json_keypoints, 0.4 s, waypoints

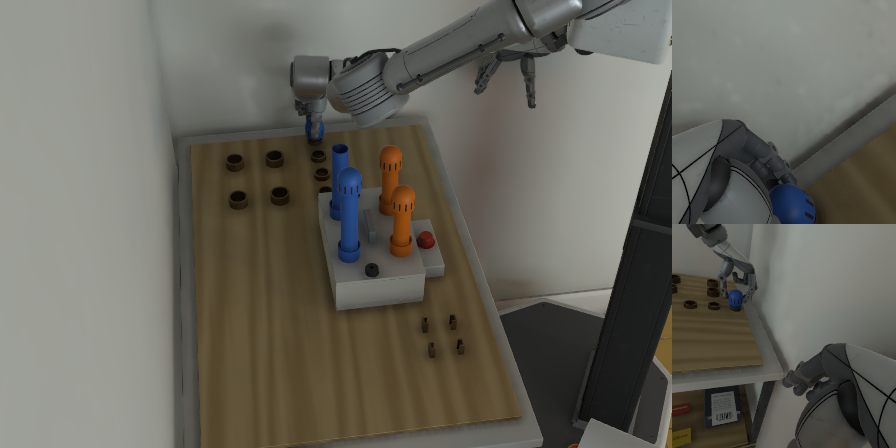R 274 -204 900, 5 33 -94, 99 -11 1, 104, tips 9 -10 133, 25 112 135, 7 113 135, -11 113 131. L 650 2 854, 0 0 -100, -49 87 0, 38, tips 14 -21 134, 26 -74 136, 7 -75 136, -11 -43 71. Base. Camera -49 1509 2079, 29 -68 -68, -92 -39 -1
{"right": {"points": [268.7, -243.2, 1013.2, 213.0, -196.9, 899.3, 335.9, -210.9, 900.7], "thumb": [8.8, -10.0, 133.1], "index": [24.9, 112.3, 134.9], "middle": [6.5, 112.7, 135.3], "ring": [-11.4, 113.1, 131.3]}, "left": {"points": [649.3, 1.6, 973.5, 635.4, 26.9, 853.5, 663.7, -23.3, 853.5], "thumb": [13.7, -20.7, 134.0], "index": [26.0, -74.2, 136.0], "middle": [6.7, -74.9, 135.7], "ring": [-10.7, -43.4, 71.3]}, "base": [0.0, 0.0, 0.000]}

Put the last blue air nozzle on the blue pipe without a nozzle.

{"right": {"points": [268.7, -243.0, 1013.3, 213.0, -196.8, 899.4, 335.9, -210.8, 900.8], "thumb": [8.8, -9.9, 133.1], "index": [24.9, 112.2, 134.9], "middle": [6.5, 112.7, 135.4], "ring": [-11.4, 113.0, 131.4]}, "left": {"points": [649.8, 3.0, 989.3, 640.2, 20.0, 869.3, 659.1, -14.2, 869.3], "thumb": [17.1, -52.9, 125.2], "index": [23.8, -58.1, 131.0], "middle": [6.3, -61.3, 130.4], "ring": [-10.7, -43.4, 66.8]}, "base": [0.5, -0.2, -0.001]}
